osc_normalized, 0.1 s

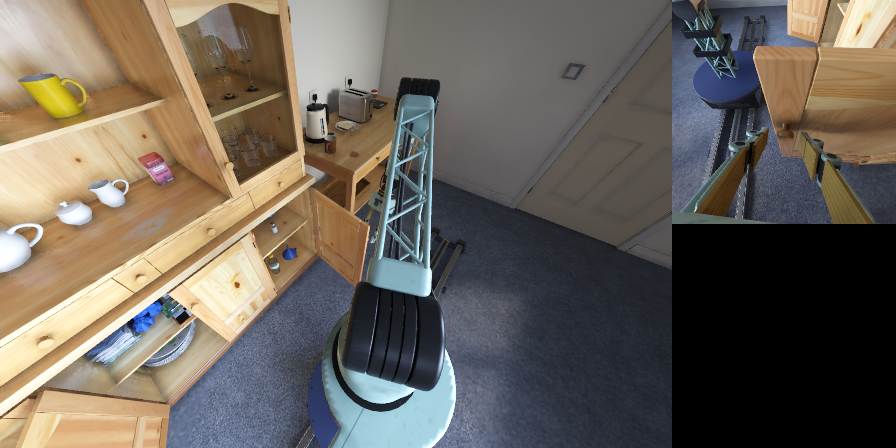R 370 -580 612, 0 54 -84, 98 -15 -10, 61. Camera 29 148 1584, 41 -53 -74, -79 -61 0

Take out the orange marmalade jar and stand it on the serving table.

[0.006, -0.074, 0.105, 0.009, -0.003, -0.017, 0.30]
